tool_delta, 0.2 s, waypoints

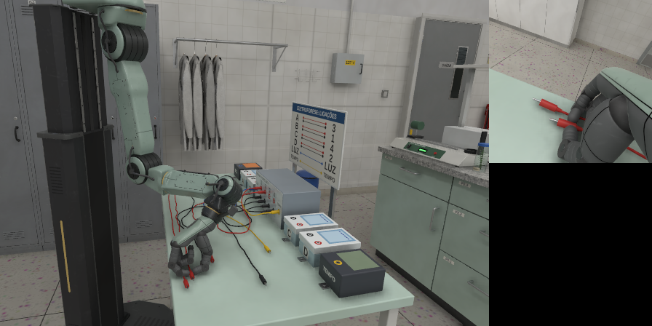R -131 531 790, 9 93 -35, -96 -1 -27, 0, tips 22 42 128, 25 67 130, 8 52 80, -13 50 71. Base. Camera 528, 1 25 97, 100 -3 0

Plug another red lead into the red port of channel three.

R503500493500500500500t501510497i501491496m500501499r500500499 B500500500
